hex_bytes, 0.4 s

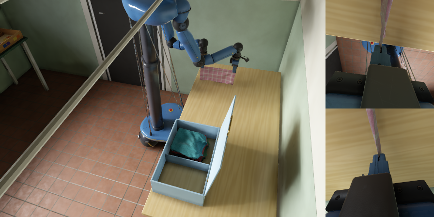R 515 1297 1726, 0 100 0, 34 -1 94, 2. L 259 1298 1819, 0 100 1, -34 1 -94, 2. Base. Camera 1469, -5 70 71, 100 7 0

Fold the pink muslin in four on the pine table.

800800800800800800FC77FC802803800800800FAA800800800
